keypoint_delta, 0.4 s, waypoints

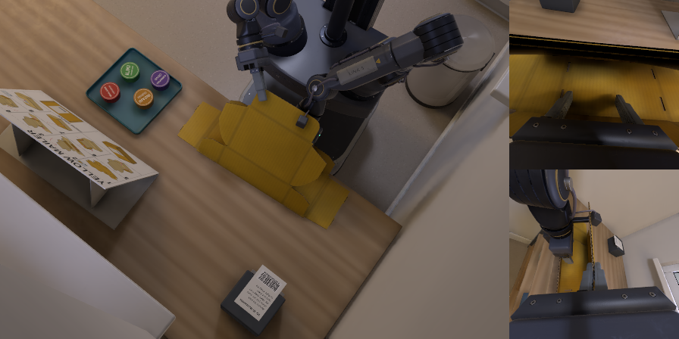R 92 1342 653, 25 44 -86, -34 -79 -51, 2. L 159 1495 547, -39 69 -61, -84 0 55, 80. Base. Camera 1513, 5 95 32, 100 -5 0

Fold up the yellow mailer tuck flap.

R461470443491482487496487495 L500508498503503504503504504 B500500500
